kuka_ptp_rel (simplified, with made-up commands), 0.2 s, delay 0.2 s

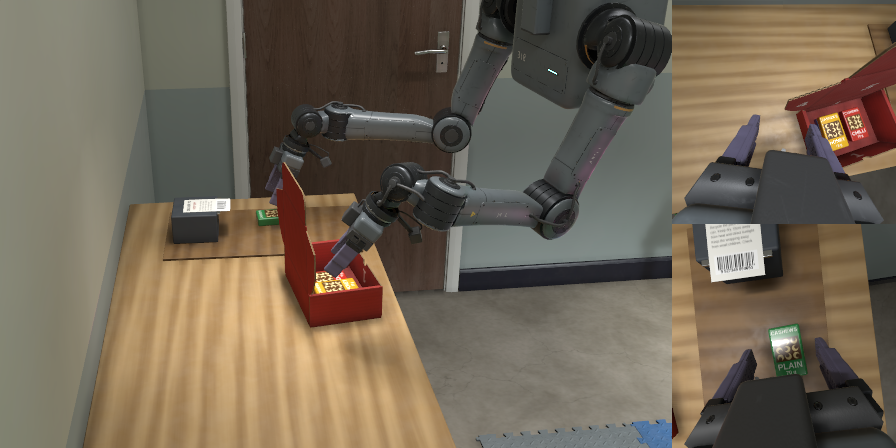R joints 14 4 23 83 -21 -73 4, 574 -407 84, 42 -4 -91, -11 -99 -1, 85. L joints 17 -5 15 97 -66 -75 27, 584 183 189, 53 -26 -81, -44 -90 0, 66. Torso joints 554. Base. Camera 1010 1579 948, -26 -87 -42, -96 29 1

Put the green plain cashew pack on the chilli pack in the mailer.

R: PTP_REL {A1 -0.97, A2 1.40, A3 -2.49, A4 -4.10, A5 2.29, A6 4.90, A7 -0.06}
R: GRIP(71.7)
L: PTP_REL {A1 0.01, A2 0.05, A3 -0.11, A4 -0.04, A5 0.14, A6 0.06, A7 -0.02}
